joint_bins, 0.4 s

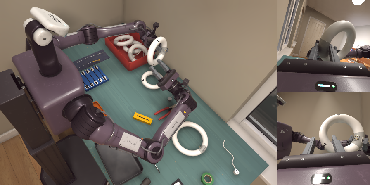R joints 42 38 -32 79 -59 79 -144, 505 -104 353, -26 82 52, 96 26 7, 48. L joints 72 14 -58 43 -57 75 -132, 605 -42 354, -25 -90 35, -91 35 24, 29. Torso joints 693. Base. Camera -55 -593 1134, 41 42 -81, 79 -60 8

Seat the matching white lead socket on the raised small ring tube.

128 127 128 128 128 127 128 112 128 128 127 128 128 129 128 3 128 124 56 134
